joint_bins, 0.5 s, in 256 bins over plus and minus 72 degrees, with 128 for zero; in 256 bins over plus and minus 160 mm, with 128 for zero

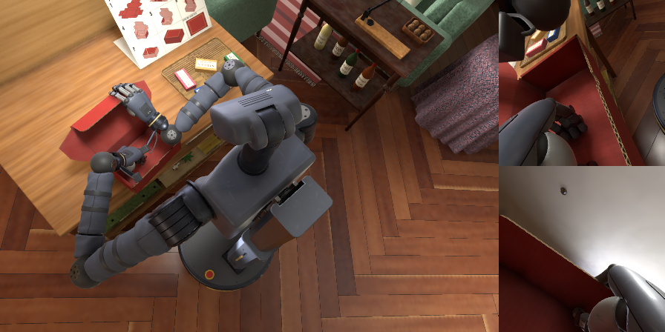R joints 73 8 -109 99 -47 -90 110, 562 110 999, 94 27 -22, 21 6 98, 0, tips 15 44 121, 21 59 126, 4 59 125, -13 59 123, -28 60 110. L joints 17 52 -31 123 67 -73 -23, 391 188 800, -4 9 -100, -37 92 10, 40, tips 15 -19 125, 21 -75 125, 4 -74 125, -12 -75 122, -28 -77 109. Torso joints 645. Base. Camera -91 286 1917, 18 -36 -91, -66 -73 16

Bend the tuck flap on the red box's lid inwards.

135 135 139 157 158 126 107 113 128 106 130 127 147 128 128 144 129 129 142 128 126 145 127 128 128 128 128 128 128 128 124 128 128 128 128 128 128 128 128 128 128 128 128 128 128 128 127 128 128 128
